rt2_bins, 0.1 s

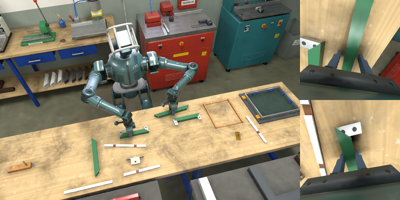R 517 -78 916, 1 0 -100, -100 2 -1, 30. L 391 279 916, 0 1 -100, -100 -9 0, 51. Base. Camera 1445 -69 2250, -67 11 -73, 22 97 -5

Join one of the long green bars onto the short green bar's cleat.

0 128 128 128 128 128 128 255 128 128 128 128 128 128 223 128 128 128
